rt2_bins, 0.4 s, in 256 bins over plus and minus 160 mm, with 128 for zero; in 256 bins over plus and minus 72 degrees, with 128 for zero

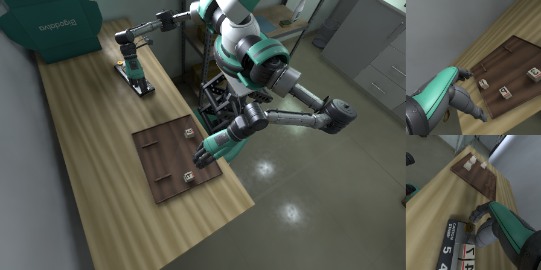R 512 -87 56, 0 1 -100, 2 100 1, 34, tips 15 22 124, 24 71 125, 7 71 125, -10 40 66, -21 39 59. L 383 416 175, 0 -1 -100, -100 1 0, 96, tips 15 12 123, 21 -106 124, 4 -106 125, -13 -107 122, -28 -104 102. Base. Camera 573 638 786, -27 -42 -86, -91 40 9

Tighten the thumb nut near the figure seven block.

0 128 128 120 128 128 139 205 128 135 128 128 123 128 128 123 128 128 128 128 128 128 128 128 128 128 128 128 128 0 128 128 128 128 128 128 128 128 128 128 128 128 128 128 128 128 128 128
